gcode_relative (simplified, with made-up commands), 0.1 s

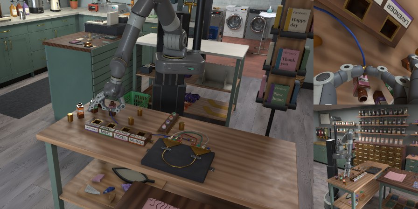R 311 -362 51, 0 -20 -98, 1 -98 20, 2, tips 0 -16 158, 30 106 171, 0 9 161, -30 106 170. Base. Camera 1697 -201 746, -90 6 -42, 5 100 5

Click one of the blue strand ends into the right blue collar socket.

G91 G1 X1.3 Y0.8 Z5.3 A-0.3 B0.4 C0.5 S0.0
